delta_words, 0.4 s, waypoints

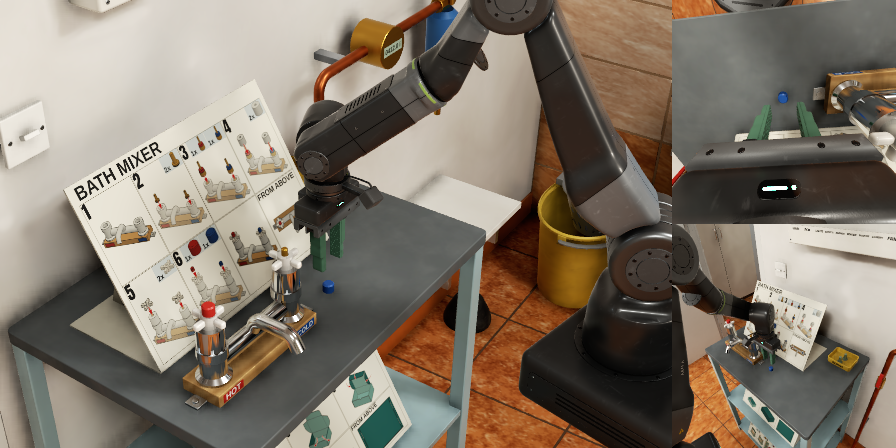R -15 976 1356, 1 100 0, -58 0 -82, 36. Base. Camera 1046, 0 56 83, 100 0 0

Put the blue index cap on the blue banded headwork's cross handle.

R down 54 away 2 tipaway 0 B500500500
